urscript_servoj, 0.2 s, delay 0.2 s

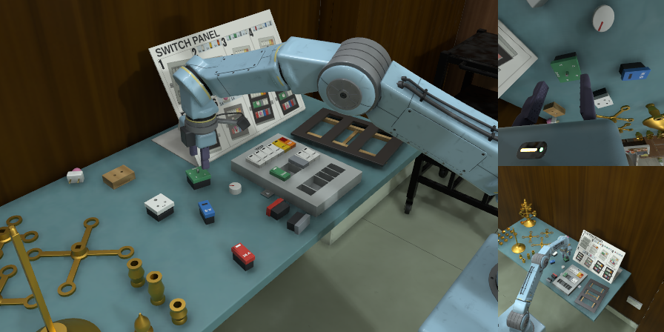R joints -22 60 -14 52 -11 82 -86, 716 192 892, -1 0 -100, -95 30 1, 53. Torso joints 485. Camera 52 750 1475, 57 -60 -57, -73 -69 0
servoj([-0.3775, 1.0496, -0.2402, 0.9114, -0.1843, 1.4323, -1.5055])
rq_move(67)
set_torso([0.485])

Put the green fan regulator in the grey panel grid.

servoj([-0.3780, 1.0723, -0.2357, 0.9081, -0.1763, 1.4077, -1.4951])
